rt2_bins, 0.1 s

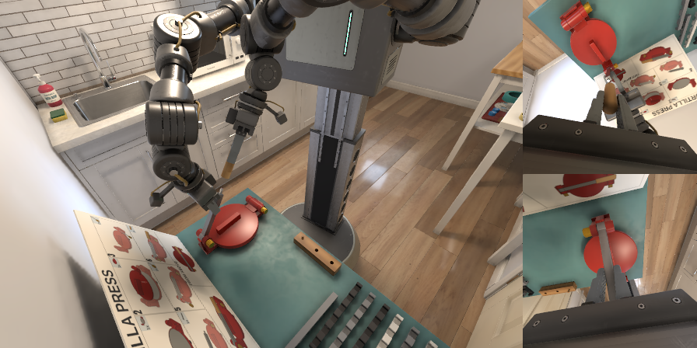R 567 -55 142, -25 4 -97, -14 -99 0, 16. L 478 -41 261, 57 -9 -82, 66 64 40, 22. Base. Camera 796 328 627, -56 -49 -67, -61 79 -7

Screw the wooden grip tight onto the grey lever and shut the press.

0 128 128 128 128 128 128 254 129 128 124 128 128 128 253 128 128 128
